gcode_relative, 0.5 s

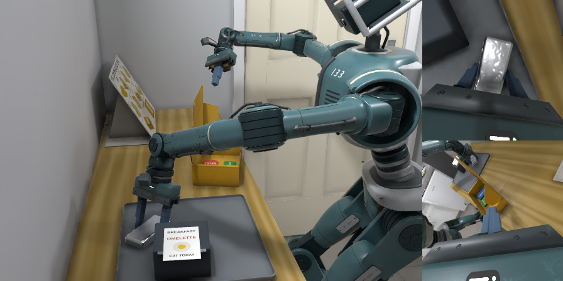R 482 -309 1038, 14 76 -63, 80 -46 -38, 0. L 581 304 821, 15 31 -94, 91 -42 1, 61. Base. Camera 317 1197 1425, 11 -92 -38, -99 -12 -1

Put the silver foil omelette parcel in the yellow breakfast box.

T2 G91 G1 X0.0 Y0.0 Z0.0 A0.0 B0.0 C0.0 S55.1
